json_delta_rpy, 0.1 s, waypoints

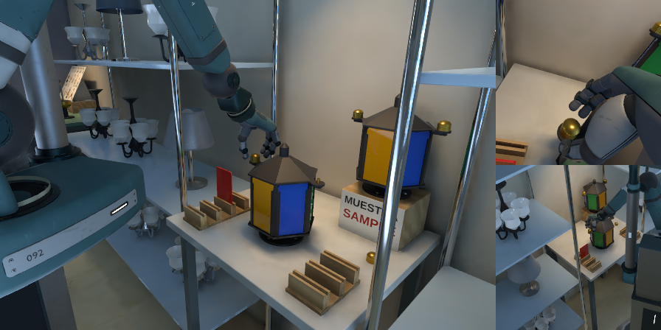R 223 507 195, -23 23 -94, 70 71 0, 39, tips 11 20 123, 24 74 125, 6 75 125. Base. Camera 502 -223 427, -36 88 -32, 93 38 0

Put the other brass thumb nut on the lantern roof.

{"arm": {"position": {"x": 0.0, "y": -0.2, "z": 13.4}, "rotation": {"roll": 0.0, "pitch": 0.2, "yaw": -0.4}, "grip": 0.40, "thumb": {"thumb_x": 2.7, "thumb_y": 0.4, "thumb_z": 0.3}, "index": {"index_x": -0.8, "index_y": -0.3, "index_z": 0.0}, "middle": {"middle_x": 0.3, "middle_y": -1.1, "middle_z": 0.4}}, "base": {"forward": 0.1, "left": 0.0, "turn_left": 0.0}}
